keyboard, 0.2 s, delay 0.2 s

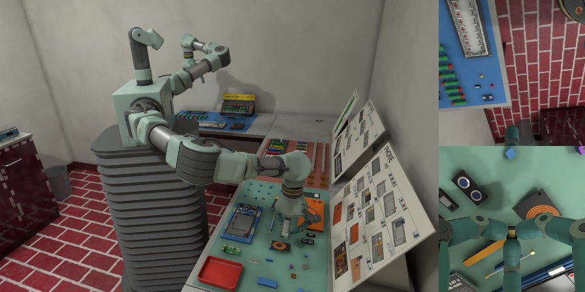R 183 607 647, 0 100 0, -100 0 -3, 10, tips 0 -13 133, 11 6 133, -11 7 133. L -191 327 1656, 0 100 0, 4 0 -100, 142, tips 0 82 147, 71 -41 147, -71 -41 147. Base. Camera 1450, -3 42 91, 100 6 0

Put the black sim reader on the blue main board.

R> a30 w32 e12 x10
